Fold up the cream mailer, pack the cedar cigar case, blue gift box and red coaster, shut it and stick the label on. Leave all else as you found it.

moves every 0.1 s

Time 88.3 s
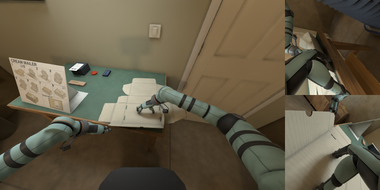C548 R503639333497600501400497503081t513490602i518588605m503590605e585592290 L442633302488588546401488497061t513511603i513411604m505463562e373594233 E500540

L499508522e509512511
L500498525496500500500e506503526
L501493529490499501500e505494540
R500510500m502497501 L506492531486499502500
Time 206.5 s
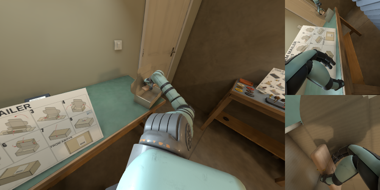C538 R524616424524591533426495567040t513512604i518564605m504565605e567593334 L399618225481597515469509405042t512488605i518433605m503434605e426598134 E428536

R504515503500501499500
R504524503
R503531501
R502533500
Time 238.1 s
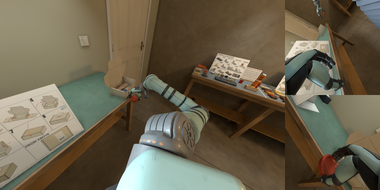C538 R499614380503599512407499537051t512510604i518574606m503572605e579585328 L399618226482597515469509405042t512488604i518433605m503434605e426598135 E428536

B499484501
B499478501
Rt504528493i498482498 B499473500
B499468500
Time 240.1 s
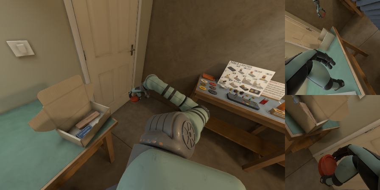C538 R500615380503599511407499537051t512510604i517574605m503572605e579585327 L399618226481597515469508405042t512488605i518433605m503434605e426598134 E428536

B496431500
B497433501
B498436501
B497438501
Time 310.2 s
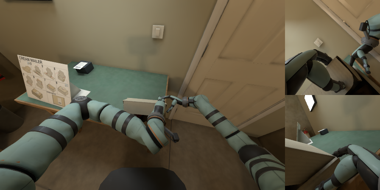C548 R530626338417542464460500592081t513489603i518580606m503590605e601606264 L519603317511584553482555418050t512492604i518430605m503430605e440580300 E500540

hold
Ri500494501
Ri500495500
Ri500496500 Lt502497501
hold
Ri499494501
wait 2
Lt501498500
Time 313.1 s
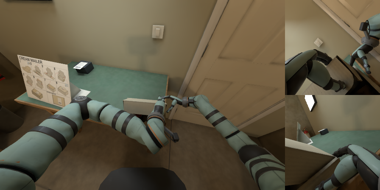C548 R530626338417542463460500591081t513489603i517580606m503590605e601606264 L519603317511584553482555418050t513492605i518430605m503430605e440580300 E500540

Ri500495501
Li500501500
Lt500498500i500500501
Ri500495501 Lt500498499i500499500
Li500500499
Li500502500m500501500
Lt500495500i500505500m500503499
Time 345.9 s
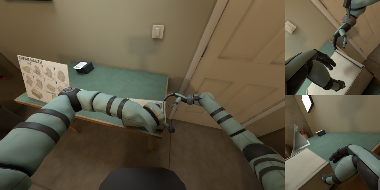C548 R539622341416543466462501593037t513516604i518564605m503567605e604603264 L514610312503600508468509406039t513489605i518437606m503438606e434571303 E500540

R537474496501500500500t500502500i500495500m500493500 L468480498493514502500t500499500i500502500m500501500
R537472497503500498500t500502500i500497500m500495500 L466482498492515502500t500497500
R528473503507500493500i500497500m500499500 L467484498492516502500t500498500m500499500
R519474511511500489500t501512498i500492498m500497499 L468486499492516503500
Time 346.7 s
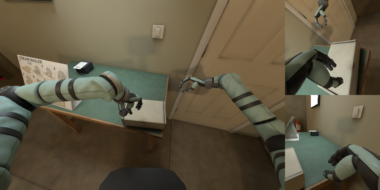C548 R558602352436576488459480589023t513522604i518557605m504559605e614588267 L487598311493599488427487433030t513482605i518439606m503439605e400561294 E500540

R504477521521502482500 L470491498494517504500
R505477521521503482500 L470491498494517505500
R505478522521505483500 L470492498495517506500
R504479522521507484500 L470494498495517506500
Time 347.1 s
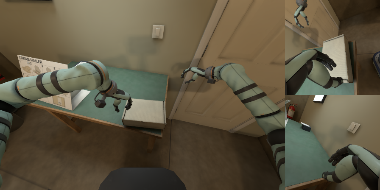C548 R561593364459589518456463582028t513519605i518559605m504560605e614583271 L473595310482597483414476455030t513482605i518439606m503439605e392557288 E500540

R504479521521507485500 L471494498495517506500
R504480520520506486500 L473494498496516506500
R503485515516505489500 L479495498497512505500
R501490509510503493500 L486496499497508503500
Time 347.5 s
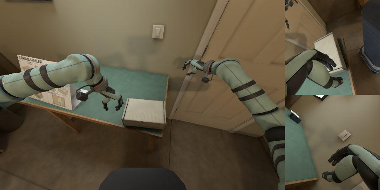C548 R563586373479587544455451574028t513519605i518559605m503560605e613583273 L463593309472594483408468475030t513482605i518439606m503439605e387554285 E500540

R500494504505502496500 L493498499
L498499499
hold
hold
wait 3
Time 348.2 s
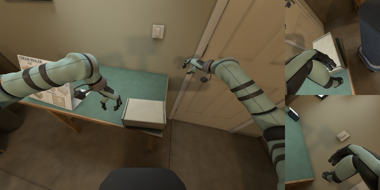C548 R563585374481586547454450574028t513519605i518559605m503560605e612583274 L462593309471594483408467477030t513482605i518439606m503439605e387554284 E500540

L500499500
hold
hold
hold
B501502501
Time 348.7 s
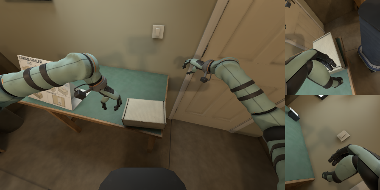C548 R563585374481586547454450574028t513519605i518559605m503560605e612583274 L462593310471594483408467477030t513482605i518439606m503439605e387554284 E500540

B504507503
B508513505
L496500500500500500500 B511520508
B515527511
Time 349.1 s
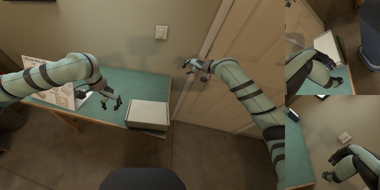C548 R563586374481586547455450574028t513519605i518559605m503560605e610583275 L461593310470594483408467477030t513482605i518439606m503439605e385554285 E500540

B518533513
B521539515
R499498498 L499499499 B524544518
B527549520
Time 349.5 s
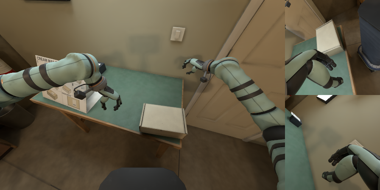C548 R563585374481586547455450574028t513519605i518559605m503560605e608583277 L461593310470594483408467477030t513482605i518439606m503439605e383554285 E500540

B529552521
B530555522
B531558523
B533561524
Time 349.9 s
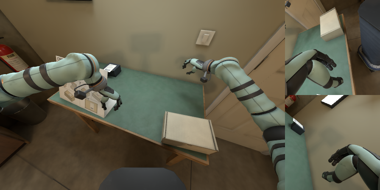C548 R563586373481586547455450574028t513519605i518559605m503560605e611583274 L462593310470594483408467477030t513482605i518439606m503439605e386554284 E500540

B533561524
B533561524
B532560524
B532559524
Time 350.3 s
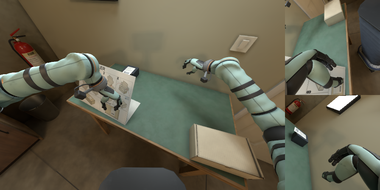C548 R563585373481586547454450574028t513519605i518559605m503560605e612583273 L462593309471594482408467477030t513482605i518439606m503439605e387554284 E500540

B531557523
B529554521
B527550520
B525545519
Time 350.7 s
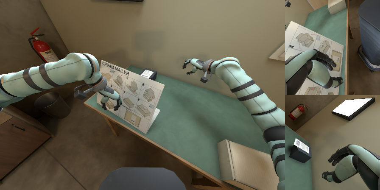C548 R564585373481586547454450574028t513519605i518559605m503560605e613583273 L462593309471594483408467477030t513482605i518439606m503439605e388554284 E500540

B522541516
B519535514
B516529512
B513523509
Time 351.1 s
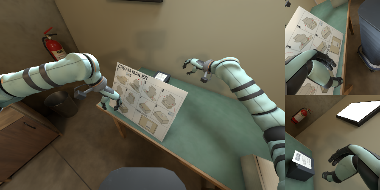C548 R564585373481586547454450574028t513519605i518559605m504560605e613583273 L462593309471594483408467477030t513482605i518439606m503439605e388554284 E500540

B509516506
B505509504
hold
hold
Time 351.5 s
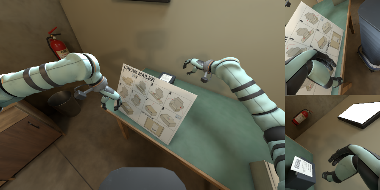C548 R564585373481586547454450574028t513519605i518559605m503560605e613583273 L462593309471594483408467477030t513482605i518439606m503439605e388554284 E500540

hold
hold
hold
hold
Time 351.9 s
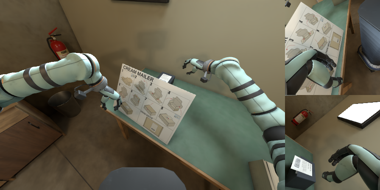C548 R563585374481586547455450574028t513519605i518559605m503560605e612583274 L462593310470594483408467477030t513482605i518439606m503439605e387554284 E500540

hold
hold
R497505497503499503500
R492514495506497506500
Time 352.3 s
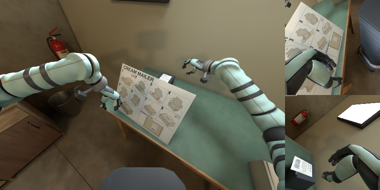C548 R563586373479585548455448572028t513519605i518559605m503560605e612584273 L462593310470594483408467477030t513482605i518439606m503439605e387554284 E500540

R486524493510494509500
R482532492514493512500
R480537492515492514500e480542481
R480538493515493513500e466548484
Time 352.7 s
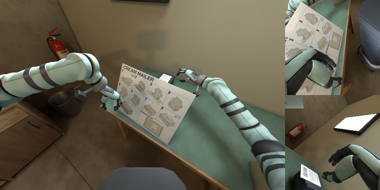C548 R555600371460570559459429556028t513519605i518559605m503560605e607600265 L462593310470594483408467477030t513482605i518439606m503439605e387554284 E500540

R481536498513496511500
R481533505510499509500
R480530511508502506500
R480528515505504503500
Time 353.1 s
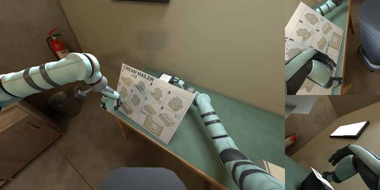C548 R546615373450553568469415543028t513519605i518559605m503560605e585617263 L462593310470594483408467477030t513482605i518439606m503439605e387554284 E500540

R482523517503504501500
R486517517502504501500
R491510513
R495504508
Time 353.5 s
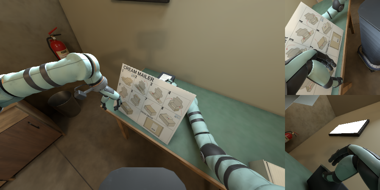C548 R540623381452550572473413541028t513519605i518559605m503560605e571618268 L462593310470594483408467477030t513482605i518439606m503439605e387554284 E500540

R499500503
hold
hold
hold
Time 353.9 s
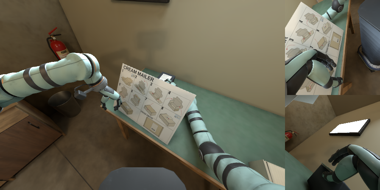C548 R540624382452550572473413542028t513519605i518559605m503560605e570618269 L462593310470594483408467477030t513482605i518439606m503439605e387554284 E500540

hold
hold
R501498500
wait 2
R500498498
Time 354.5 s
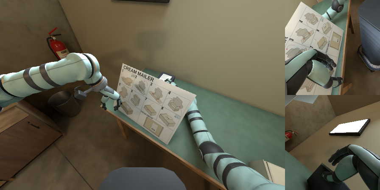C548 R540624382452550572473413542028t513519605i518559605m503560605e570618270 L462593310470594483408467477030t513482605i518439606m503439605e387554284 E500540

hold
R500498501t500506500i500495500m500495500
R498498504
R496498507t500506500i500494500m500494500
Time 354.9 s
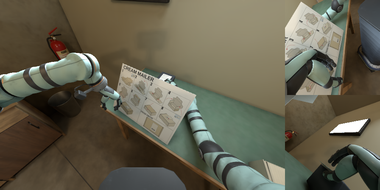C548 R539624383452550572473413542021t513523605i518556605m504556606e569617271 L462593310470594483408467477030t513482605i518439606m503439605e387554284 E500540

R496498510t500503499i500498499m500499499
R496498511t501511497i500492498m500496499
R496499511t500502500i500498500m500499500
R496498510t500508498i500494499m500496499
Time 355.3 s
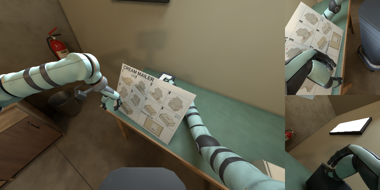C548 R538624388452550572473413542008t514531603i518550604m504553605e566613276 L462593310470594483408467477030t513482605i518439606m503439605e387554284 E500540

R496497508t501513495i499491497m500494498
R497498505500500499500t499497501i500502501m500500501
Rt499492502m500502501
Rt499491503i501506502
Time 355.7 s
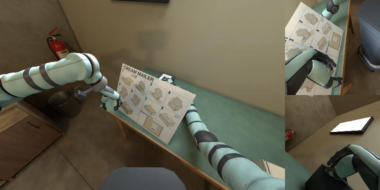C548 R536624391452550572472413541007t513531603i518550605m504551605e565611280 L462593310470594483408467477030t513482605i518439606m503439605e387554285 E500540

Rt499493501i500502500
Rt500496501
hold
hold
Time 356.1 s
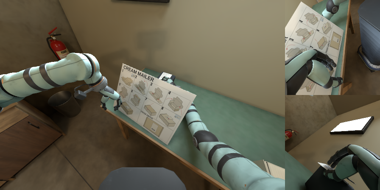C548 R536624391452550572472414542015t512524605i518551605m504552605e565611279 L462593310470594483408467477030t513482605i518439606m503439605e387554284 E500540

hold
R500498499t500503499i500496500m500496500
Rt501511499i500490498m500490497
Rt502517497
